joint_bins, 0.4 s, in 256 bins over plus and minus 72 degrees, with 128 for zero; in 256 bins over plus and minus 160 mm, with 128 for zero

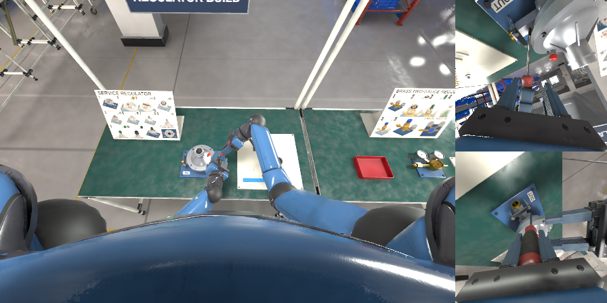R joints -13 17 77 37 -94 -56, 493 18 170, -16 58 -79, -92 20 34, 31. L joints -42 -19 102 -54 -41 30, 447 43 168, 88 -8 -47, 34 78 52, 49. Torso joints 845. Base. Camera 94 -1 942, 45 1 -89, 2 -100 0

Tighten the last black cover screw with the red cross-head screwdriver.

128 128 128 128 128 128 2 135 135 118 129 135 126 132 128 128 128 128
